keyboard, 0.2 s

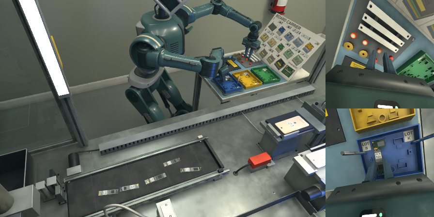R 369 884 1185, 32 94 12, 35 0 -94, 19. L 589 873 1439, 0 100 -1, 65 -1 -76, 20. Base. Camera 894, -1 69 72, 100 1 0

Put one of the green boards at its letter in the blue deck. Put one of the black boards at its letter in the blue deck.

R> f3 x6
